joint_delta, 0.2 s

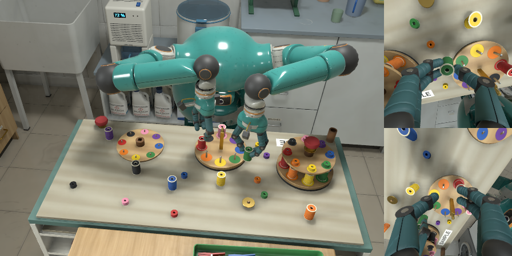R joints 130 59 -65 107 -66 103 65, 434 -89 134, -1 -1 -100, -96 -29 1, 34, tips 0 -27 145, 12 25 146, -12 25 146. L joints 146 53 -94 96 -61 86 -47, 487 49 104, 1 0 -100, -45 -89 0, 18, tips 0 18 146, 12 -17 146, -12 -18 146. Torso joints 357. Base. Camera 1326 -158 920, -76 3 -65, 3 100 1

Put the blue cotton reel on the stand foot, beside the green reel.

R461526492452454503406501t500501500i500499500m500500500 L511478511517511494542485t500493498i500505498m500506498 B500500500
